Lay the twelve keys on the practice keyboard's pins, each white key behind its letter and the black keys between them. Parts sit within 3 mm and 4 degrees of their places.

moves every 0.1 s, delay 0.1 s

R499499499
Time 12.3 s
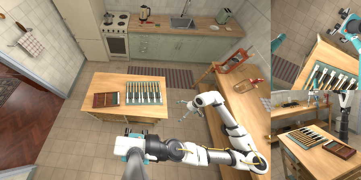C561 R606712310500600500401500511175t500404700i583548700m417548700e642651230

B500504501
B499515505
B497530509
R492496500 B496544513
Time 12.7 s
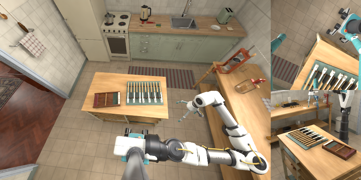C561 R603712310499600500401499511175t500404700i583548700m417548700e639651230

B495554516
B495560518
B495561518
B495557517
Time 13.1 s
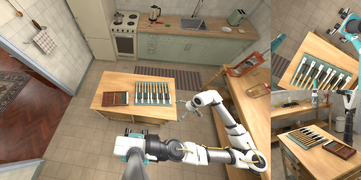C561 R602711310500600500401500511175t500404700i583548700m417548700e643651231

B495549515
B496538512
B498525508
B499511504
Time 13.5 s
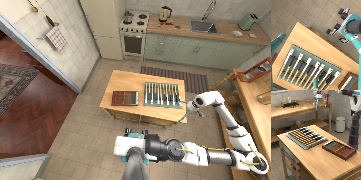C561 R609711309501600500401501511175t500404700i583548700m417548700e647651229

hold
hold
hold
hold
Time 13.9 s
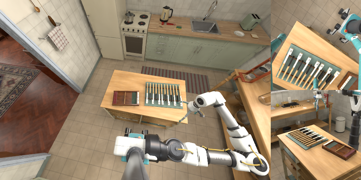C561 R608712310500600500401500511175t500404700i583548700m417548700e643651229

hold
hold
hold
hold
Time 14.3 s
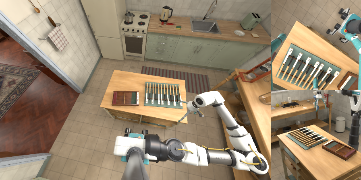C561 R606712310500600500401500511175t500404700i583548700m417548700e642651230

hold
hold
R499499499 B500500500
R498499501500498500500
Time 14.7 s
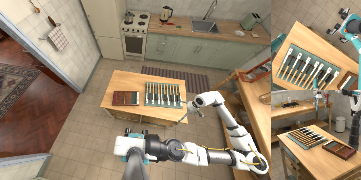C561 R606712310500600500401500511175t500404700i583548700m417548700e642651230

R496499504500496501500
R495499509500492501500
R494499514500488502500
R492500519500484503500
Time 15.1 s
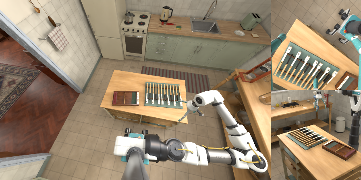C561 R605712312499600500400499505175t500404700i583548700m417548700e643651232

R490500524500480504500
R488500529500476505500
R486500533500473505500
R484500538501469505500
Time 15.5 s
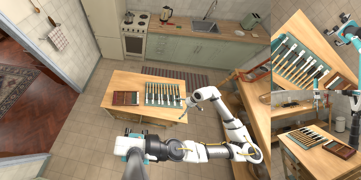C561 R602712320494600499402494482175t500404700i583548700m417548700e643652240

R481500541501466505500
R478499544502463506500
R475499547503461506500
R473498549503458506500
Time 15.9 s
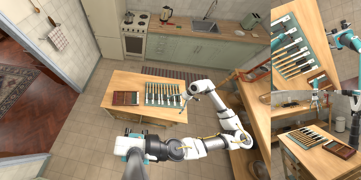C561 R596712333489599496416488446175t500404700i583548700m417548700e642654255

R470498551504456506500
R468497552504455505500
R466497552505454505500
R464495552506453504500
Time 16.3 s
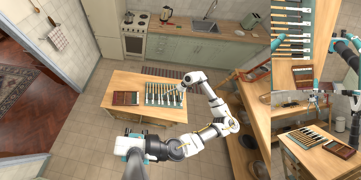C561 R586712350485599493453486413175t500404700i583548700m417548700e637656274

R462494551506452504500
R461493551507452503500
R460492550507453502500
R459490548507453502500
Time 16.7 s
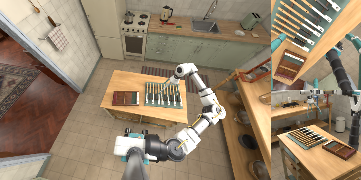C561 R575710367485598490506491401175t500404700i583548700m417548700e627658294

R459488545507454501500
R460488543507455500500
R461486540508457500500
R462486537507459499500
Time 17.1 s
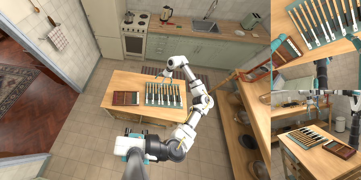C561 R563707382488599490554498416175t500404700i583548700m417548700e613655311

R463485535507462499500
R465485532507464498500
R467484529507467498500e464426513
R470485525506470497500e465418508
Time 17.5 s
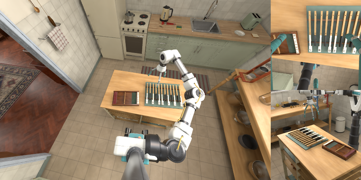C561 R552703394493600493585502447175t500404700i583548700m417548700e600651321

R474484523506473497500e466425505
R479487522506475497500e466452506
R483485520505479498500e471474507
R485489514503483498500e478489506
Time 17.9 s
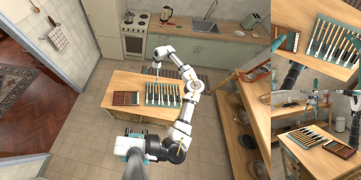C561 R544699402498600497597501475175t500404700i583548700m417548700e589630325

R488492509502487498500
R491494505502491499500
R494496502
hold
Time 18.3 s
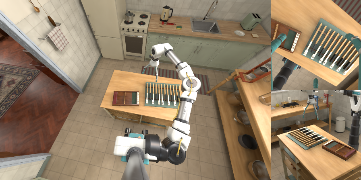C561 R540696405500600499599500489175t500404700i583548700m417548700e583627326

hold
hold
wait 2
R498499497
R497498497
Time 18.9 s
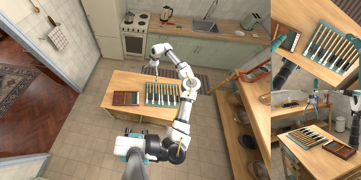C561 R540696406500600500600500490175t500404700i583548700m417548700e582627326

hold
hold
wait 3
R499501498
R499505498e500511502
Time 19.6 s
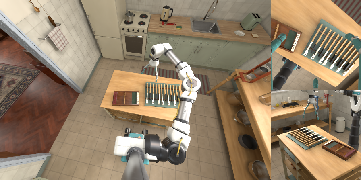C561 R540696405500600500600500490175t500404700i583548700m417548700e582627326

R499511498e500519502
R499518499e500528503
R499523499e501533503
R499528499e501536503
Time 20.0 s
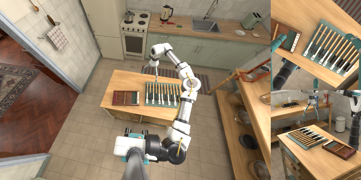C561 R540696405500600500600500490175t500404700i583548700m417548700e583627326

R499533499e502539503
R499535499e502540504
R499534499e502539504
R499533499e502538504
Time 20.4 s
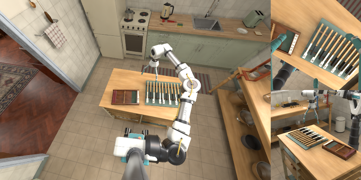C561 R539697403500600500600500490175t500404700i583548700m417548700e584632326

R498530499e502537504
R499530499e502536504
R499529499e503536504
R499529499e503535504
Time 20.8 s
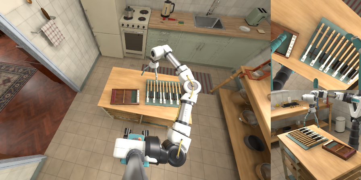C561 R539698401500600500600500490175t500404700i583548700m417548700e585633324

R498529498e503536505
R498529499e503535505
R499531499e503536505
R499531499499500500500e504536506
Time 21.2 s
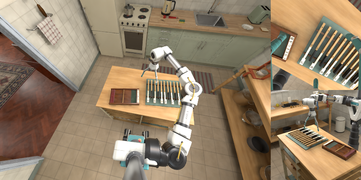C561 R539698396500600500600500490175t500404700i583548700m417548700e586634320

R499530499e505536506
R499527499e506534506
R499528499e507534506
R499529499e507536507
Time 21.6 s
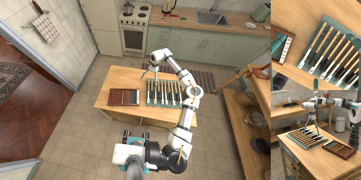C561 R538699390499600499600500490175t500404700i583548700m417548700e587634316

R499529499e508536507
R499529499e508538508
R499527498e509537508
R499523498e508536508
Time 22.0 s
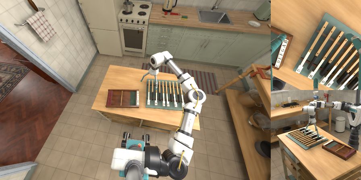C561 R537698381500600499600500490175t500404700i583548700m417548700e589635309

R498518498e507532508
R498511498501500499500e506526506
hold
hold
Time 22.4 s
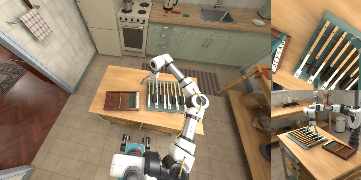C561 R536696371500600499600500490175t500404700i583548700m417548700e590636302

R499499498
R499499499500500500500
hold
hold
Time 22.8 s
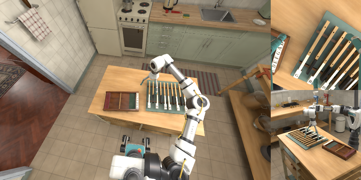C561 R536695370500600500600500490175t500404700i583548700m417548700e590636301

hold
R499501499t500504500i497498500m503498500
R499502499t500509500i492495500m508495500
R499504499t500512500i490494500m510494500
R499504499t500511500i490495500m510495500
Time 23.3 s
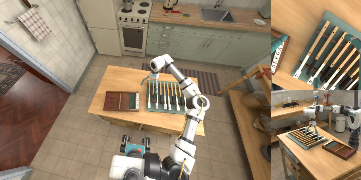C561 R536695370500600500600500490170t500409700i579545700m421545700e590636300

R499505499t500511500i490495500m510495500
R499505499t500511500i490495500m510495500
R499507498t500511500i491494500m509494500
R499507499t500511500i491494500m509494500
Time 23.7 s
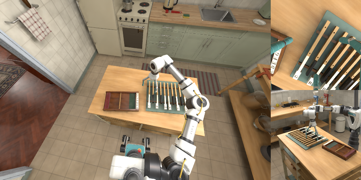C561 R536697370500600500600500490139t500424700i565538700m435538700e591637301

R499508499t500511500i491494500m509494500
R498509499t500511500i490495500m510495500
R498509499t500511500i490495500m510495500
R499509499t500511500i490494500m510494500
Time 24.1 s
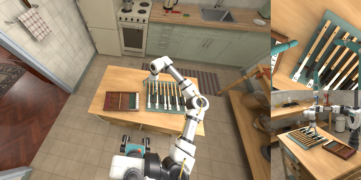C561 R536700370500600500600500490110t500439700i554531700m446531700e591638301

R499509499t500512500i490494500m510494500
R499509498t500512500i490494500m510494500
R499508499t500512500i490494500m510494500
R499506499t500512500i490494500m510494500
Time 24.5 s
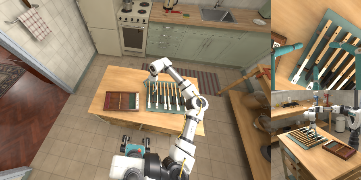C561 R536703370500600500600500490076t500457700i539523700m461523700e592640301

R499505499t500512500i489494500m511494500
R499505499t500513500i489494500m511494500
R499504499t500513500i489494500m511494500
R499504499t500506500i490494500m510494500
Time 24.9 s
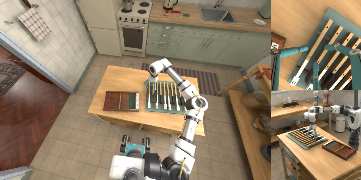C561 R536705370500600500600500490049t500471700i527516700m473516700e592641301

R499503499t500504500i495497500m505497500
R499503499t500504499i497498499m503498499
R499502499t500510497i491495496m509495496
Rt500501500i499499500m501499500
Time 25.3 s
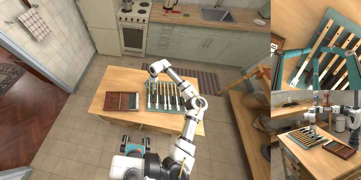C561 R536707370500600500600500490027t500481699i518510699m482510699e592642301

Rt500497501
hold
hold
R499509499
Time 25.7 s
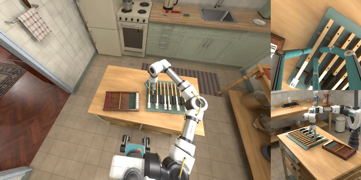C561 R536707370500600500600500490026t500481699i517509699m483509699e592642301

R499519499
R499526499
R499525500t500503500i497499500m503499500
R499517499t500505500i496498500m504498500
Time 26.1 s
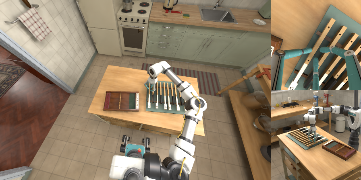C561 R536712370500600500600500490027t500480699i517510700m483510700e592645301

Rt500505500i496498500m504498500
Rt500505500i496497500m504497500
Rt500503499i496497499m504497499
Rt500511496i487492495m513492495
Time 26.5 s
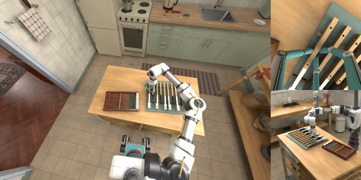C561 R536717370500600500600500490018t500485700i513508700m487508700e592647301

Rt500518493i479487490m521487490
R499499499t500521491i479486489m521486489
R499497499t500523491i485485492m515485492
R499485500498500502500i486484492m514484492
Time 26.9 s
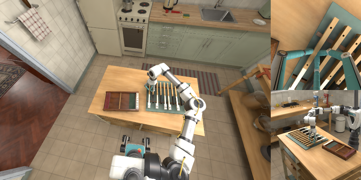C561 R536717370500600500600500490007t500487699i504506697m496506697e593647301

R499472500496500504500t500520492m514483492
R497463499496500504500i487483492m513483492
R493463497497499503500
R483467495498496501500t500521492i488482492m512482492
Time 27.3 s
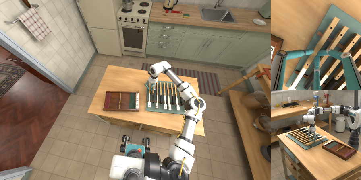C561 R536710370497600497599503490006t500487698i504506697m496506697e592645301

R474473493499490501500
R462480490499479500500t500522492i489482493
R454487487500468500500m511482493
R443492484500459500500
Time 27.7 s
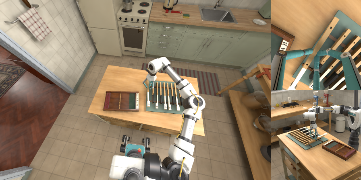C561 R527701368496600495600504504006t500486699i504505697m495505697e585640304

R435495481500454500500i490482493m510482493
R429497480500452500500
R427498479500452500500i491482493m509482493
R427499479500452500500
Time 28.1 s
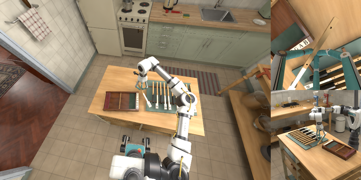C561 R509699363499600493588504547006t500485699i504505697m495505697e575640308

R427499479500451500500t500523491i492482493
R427499479500451500500i493482494m508482493
R427499479500452501500
R427499479500456501500
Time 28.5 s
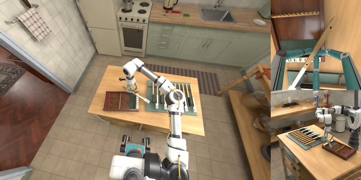C561 R486699356503600494551504586006t500485699i505504697m495504697e558639312

R428500479500462501500t500524491i494482494m507482494
R433502480501473500500
R440505482501484500500
R454510486t500523492i481488490m519488490
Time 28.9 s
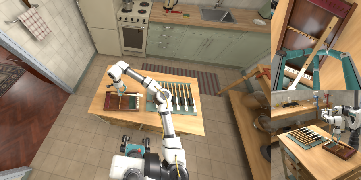C561 R463700350505600495508504600006t500485699i505504697m495504697e538639312

R468513490
R482513494
R492508497
R497504498i482485490m518485490
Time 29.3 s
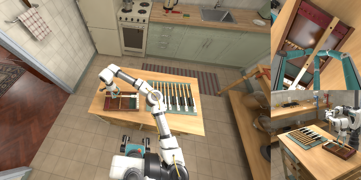C561 R452704347505600496502504600006t500486699i504506697m496506697e528640311

hold
hold
hold
hold
hold
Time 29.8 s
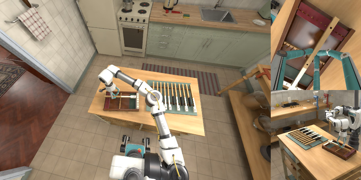C561 R451705347505600496502504600006t500486699i504506697m496506697e527641311

R500499499
R501499499
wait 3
Ri483484490m517484490
hold
hold
R499500500500499499500
R499501500
